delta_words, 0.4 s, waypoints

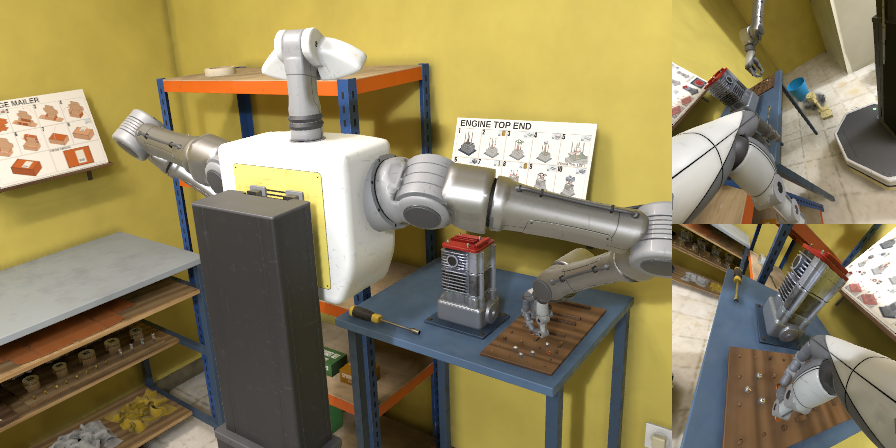R 416 753 1361, -3 100 3, -27 -3 96, 0, tips 18 43 123, 19 62 124, 7 47 72, -11 45 64. L -191 701 1604, 0 100 0, -93 -1 36, 74, tips 9 10 133, 16 -112 134, 6 -47 81, -11 -43 72. Base. Camera 817, -2 31 95, 100 8 0

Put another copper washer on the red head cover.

R left 11 up 65 away 33 ccw 17 open 1t500505498i501494497m500500500r500500499 L left 1 away 1 tipaway 0 close 1t500500500i500500500m500500500r500500500 B500500500
